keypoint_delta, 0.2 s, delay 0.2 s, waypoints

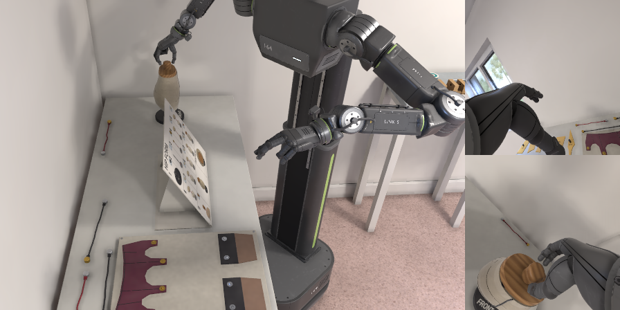R -247 848 1753, 0 100 1, -98 0 -18, 41, tips 13 12 105, 20 66 105, 5 66 105, -8 33 55, -18 33 50. L 119 661 865, -60 79 -11, 67 57 47, 81, tips 13 10 103, 20 -89 104, 5 -89 105, -8 -33 56, -18 -33 50. Base. Camera 1124, 2 60 80, 100 -4 0

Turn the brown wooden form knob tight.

R503504498490500524510501475t500500500i500500500m500500500l501500500 L501500500500499501500499501t500500500i500500500m500500500r500500499l500500500 B500500500
